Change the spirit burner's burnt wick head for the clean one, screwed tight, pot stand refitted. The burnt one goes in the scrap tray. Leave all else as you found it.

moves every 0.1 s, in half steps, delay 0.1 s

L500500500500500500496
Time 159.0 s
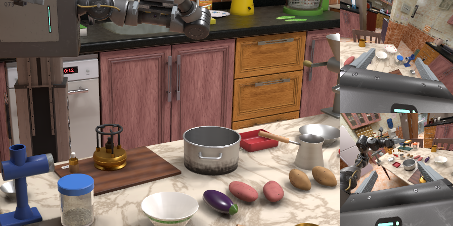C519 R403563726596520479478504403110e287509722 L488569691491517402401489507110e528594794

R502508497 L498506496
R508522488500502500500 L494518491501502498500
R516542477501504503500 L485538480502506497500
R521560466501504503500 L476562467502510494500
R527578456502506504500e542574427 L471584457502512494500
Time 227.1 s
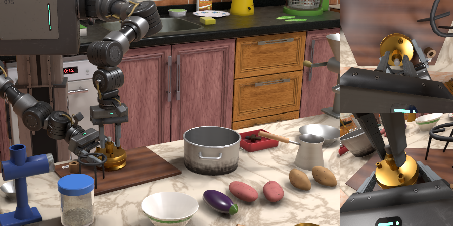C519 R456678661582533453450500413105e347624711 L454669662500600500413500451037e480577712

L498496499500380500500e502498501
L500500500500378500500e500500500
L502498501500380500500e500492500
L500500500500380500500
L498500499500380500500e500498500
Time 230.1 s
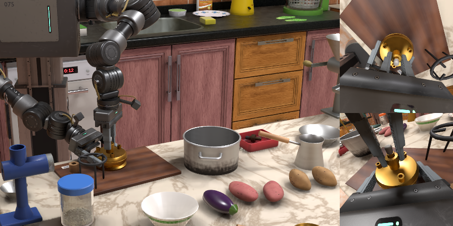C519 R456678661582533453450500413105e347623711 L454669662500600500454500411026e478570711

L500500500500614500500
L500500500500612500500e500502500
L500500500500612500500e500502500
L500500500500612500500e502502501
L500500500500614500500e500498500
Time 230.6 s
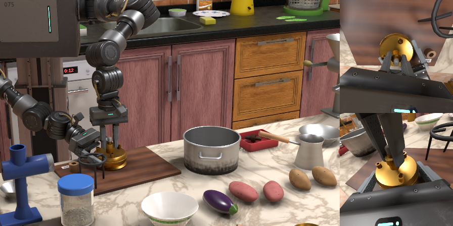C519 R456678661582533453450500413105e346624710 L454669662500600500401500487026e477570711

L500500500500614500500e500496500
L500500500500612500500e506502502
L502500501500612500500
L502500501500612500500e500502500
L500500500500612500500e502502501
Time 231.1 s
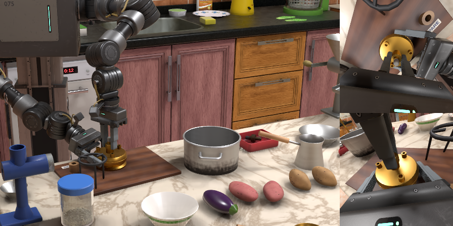C519 R456678661582533453450500413105e347623711 L454669662500600500427500568026e477569711

L500500500500612500500e502500501
L500500500500612500500
L500500500500612500500
L500500500500610500500
L500500500500594500500
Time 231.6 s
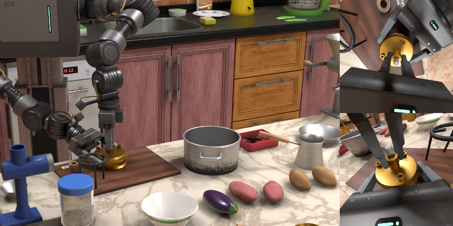C519 R456678661582532453450500413105e347623711 L454669662500600500514500599026e476568711

L500500500500574500511
L500500500500544500500
hold
hold
L500498500
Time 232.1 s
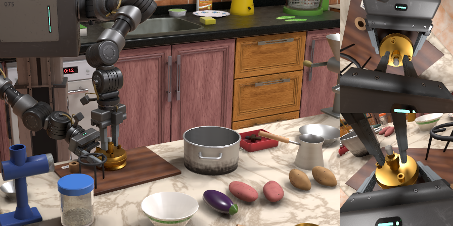C519 R456678661582533453450500413105e347623711 L454669662500600500563500578037e474564710

hold
hold
hold
L500500500500476500500
L500500500500448500500
L500500500500418500500
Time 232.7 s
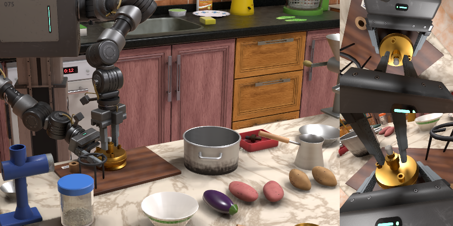C519 R456678661582533453450500413105e347623711 L454669662500600500554500584037e475565711

L498500499500400500500
L499500502500392500500
L500500500500388500500
L500500500500388500500
L500500500500390500500
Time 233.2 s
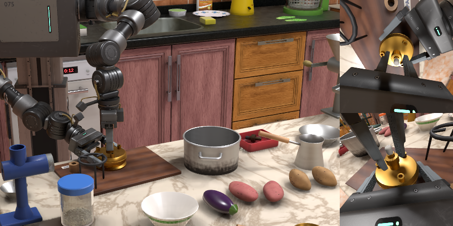C519 R456678661582533453450500413105e346623711 L454669662500600500471500596037e478571711

L500500500500390500500
L500500500500390500500
L499500502500390500500
L499500502500390500500e505516503
L500500500500388500500e499502502
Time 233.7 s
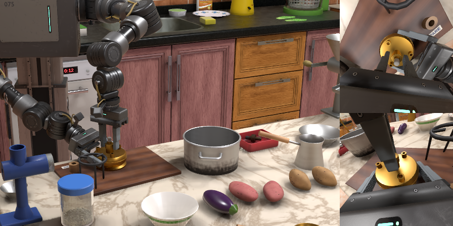C519 R456678661582533453450500413105e346623711 L454669662500600500405500532037e480577712

L500500500500392500500
L498498499500406500500e498494499
L500500500500424500500
L500498500500456500500
hold
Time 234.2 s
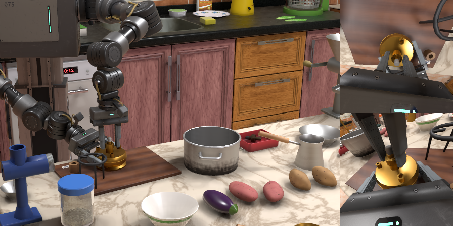C519 R456678661582532453450500413105e347623711 L454669662500600500410500455037e480577712

hold
L500500500501500498463
hold
L500500500500500500500
hold
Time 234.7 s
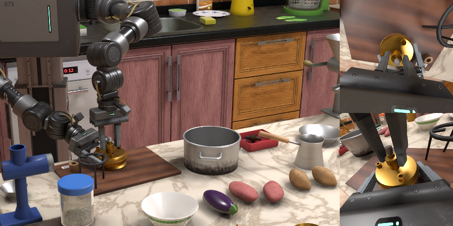C519 R456678661582532453450500413105e347623711 L454669662500600500412500452027e480577712

hold
hold
L500500500500504500500
L500500500500528500500
L500498500500556500500
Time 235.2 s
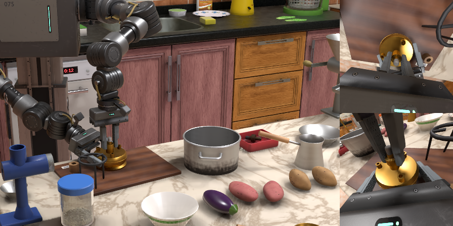C519 R456678661582532453450500413105e347623711 L454669662500600500409500458026e480577712

L500500500500586500500
L500500500500606500500
L500500500500618500500
L500500500500618500500e488468497
L500500500500610500500
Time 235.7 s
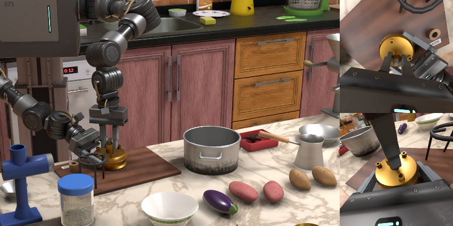C519 R456678661582533453450500413105e347623711 L454669662500600500406500534026e479573711

L502500501500600500500e496486499
L502500501500588500500
L502500501500576500500e500498500
L502500501500568500500e500502500
L500500500500560500500
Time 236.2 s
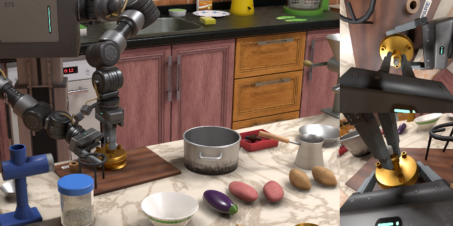C519 R456678661581533452449500414105e347624711 L454669662500600500460500592026e477569711

L500500500500550500500e498500499
L498500499500540500500
L497500501500526500500
hold
hold
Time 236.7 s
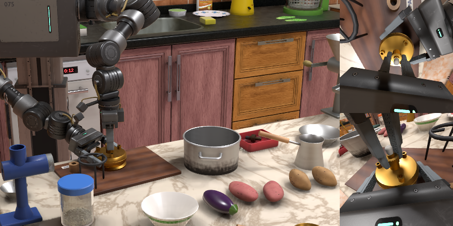C519 R456678661581533452449500414105e347624711 L455669662500600500487500599026e477569711

hold
L497500501502502501514
hold
hold
hold
hold
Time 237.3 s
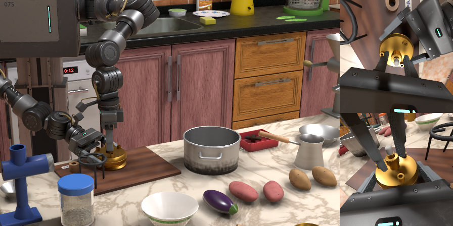C519 R456678661582533453450500413105e346623711 L454669662500600500488500599040e477569711

hold
L500492500500498500500
L500480500500494500500
L501464498497488501540
L501448496496480502540
L498446489494474506540
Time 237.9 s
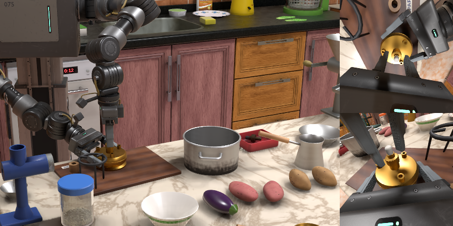C519 R456678661582533453450500413105e346623711 L454663662499600499480501598057e479565712

L495460479489470509540
L494478469484468513535
L493492464482470517500
L493498464481472518500
L493500464479472520500
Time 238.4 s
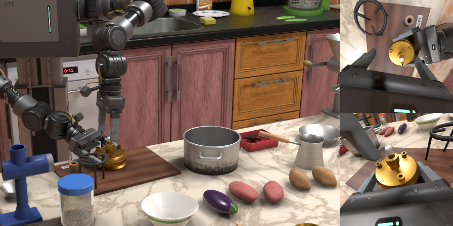C519 R456678661582533453450500413105e346623711 L453657654490598485455509589106e485566716

L491498463478472522500
L492498461480472523500
L492498461482472524500
L491500463483474525500
L491498463483474525500
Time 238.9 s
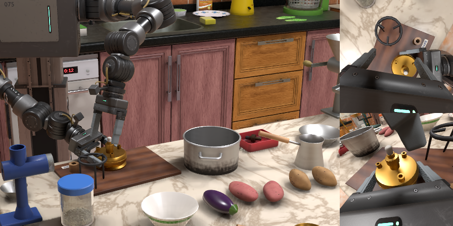C519 R456678661582533453450500413105e346623711 L451657646479592467435512575106e492571720

L493498464483474525500
L493496464485476526500
L493496464484478528500
L494496469486480524500
L497500479491486518500
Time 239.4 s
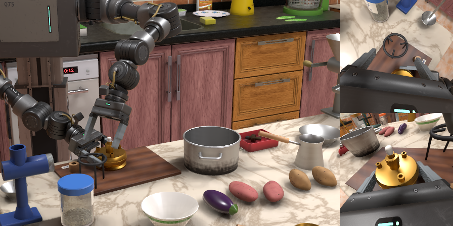C519 R456678661582532453450500413105e346623711 L449656637468581450419504559106e497579724

L496498488495492511500
L497498493
hold
hold
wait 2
L496506495
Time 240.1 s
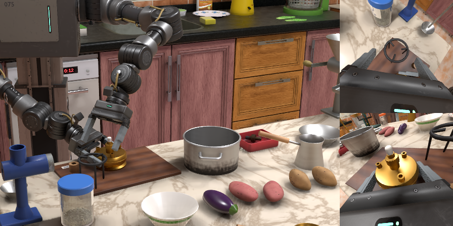C519 R456678661582533453450500413105e346623711 L449656634465577446416500555106e499583725

L492514490
L486528481
L481538475500498500500
L478544471
L480540472
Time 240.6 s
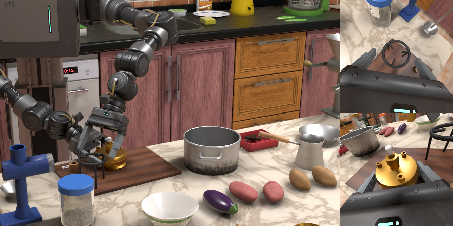C519 R456678661582532453450500413105e346623711 L446662630465577446416500554106e495586722

L486528478
L492518487
hold
L498502499
hold
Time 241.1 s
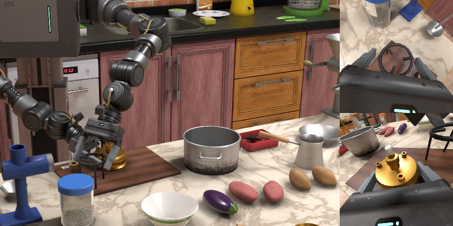C519 R456678661582533453450500413105e346623711 L443667626466577446416500554106e489591718

L500500500500500500460
L500500500500500500460
L500500500500500500460
L500500500500500500460
L500500500500500500460
L499500502500500500490
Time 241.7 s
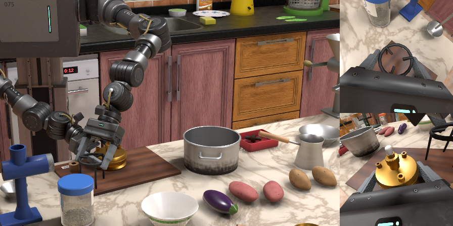C519 R456678661582533453450500413105e346623711 L443668626466577446416500554085e489591718

L499500502500500500490
L500500500499500502490
hold
hold
hold
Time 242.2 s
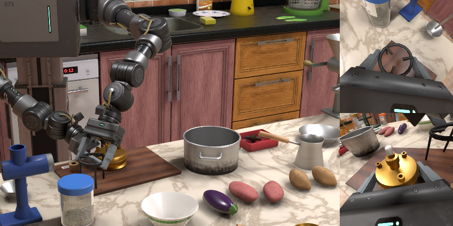C519 R456678661582533453450500413105e346623711 L443667626465576446416500554085e489591718

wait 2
L500488500
L500472500
L498442499
L499420502
L502400508
L506396523
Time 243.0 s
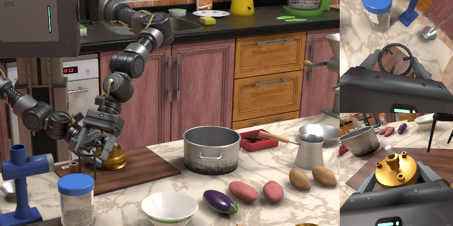C519 R456678661582532453450500413105e346623711 L443658626465576445416500554085e491586719

L513416552
L523442581501502498500e563458557
L530472602e572472572
L532490610502502501500
L528512608
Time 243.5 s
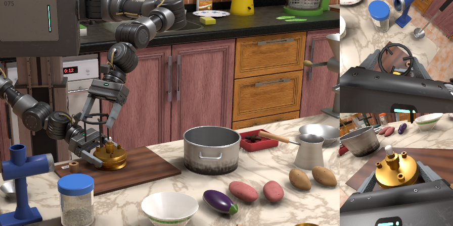C519 R456678661582532453450500413105e347623711 L447640640466576445416501554085e503574730

L525522592
L516544562500502500500
L508558532
L502552508
L500534500
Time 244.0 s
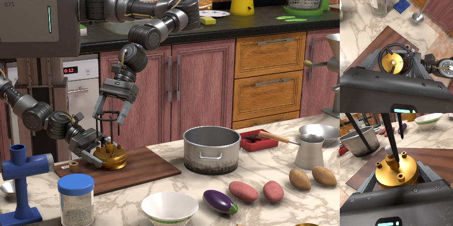C519 R456678661582532453450500413105e346624711 L453649660464576446417500555085e515580744

L498516499
L499506502
hold
hold
L500500500
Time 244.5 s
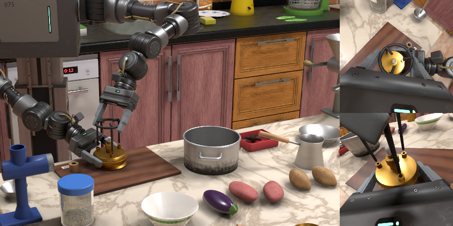C519 R456678661582532453450500413105e346624711 L453652660465576446417500555085e514581744

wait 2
L500502500
L500504500
L499508502
L497512501
L497516501
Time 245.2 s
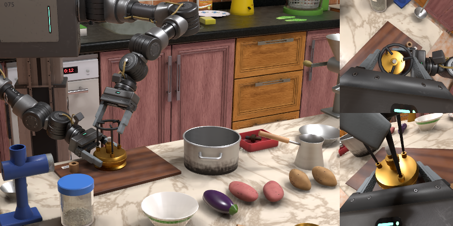C519 R456678661582532453450500413105e346624710 L453654660465576446417500555085e514582744

L500518500
L500516500
L500510500
hold
hold
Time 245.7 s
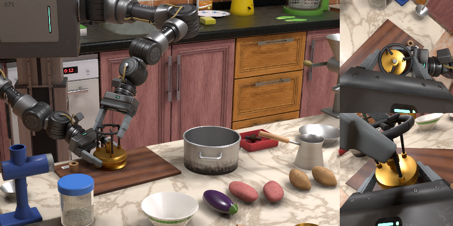C519 R456678661582532453450500413105e346624711 L453657660465576446417500555085e514584743

R500500500500500500510 L500502500500500500521
hold
hold
hold
hold
hold
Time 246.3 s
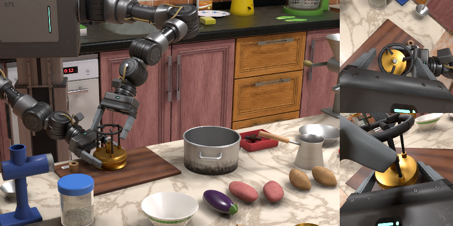C519 R456678661582533453450500413110e346624711 L453657659465576446417500555106e514584743

R492494504 L501494503
R484490509 L503486507
R466478518 L509470516
R447464532 L515452524e520470528
R427446540 L523434534
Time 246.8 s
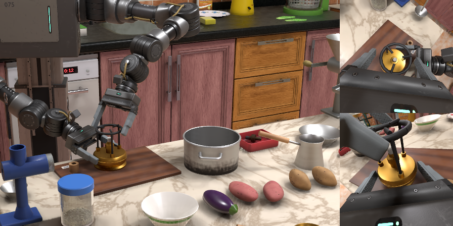C519 R450674664582533453450500413110e337620704 L455652662465576446417500555106e516581747

R421432546 L524418540
R422426544 L526416544
R429428541 L524424540
R443442534 L520440531
R460460524e458468484 L515460520
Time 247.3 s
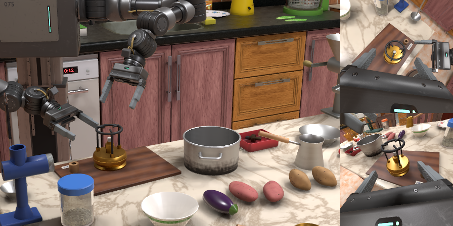C519 R433659674582532453450500413110e319611695 L460635671465576446417501555106e521574757

R478478514 L509478511
R491490506 L502490504
hold
hold
hold
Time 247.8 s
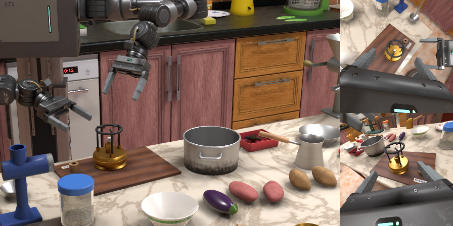C519 R429654676582532453450500413110e313607693 L461631673465576446417500555106e522572760

hold
hold
hold
hold
hold
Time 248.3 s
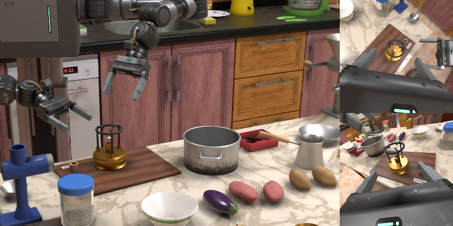C519 R429654676582532453450500413110e313607693 L461631673465576446417500555106e522572760

hold
hold
hold
hold
hold
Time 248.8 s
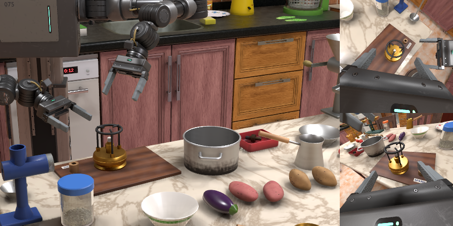C519 R429655676582532453450500413110e313607693 L461631673465576446417500555106e522572760

done
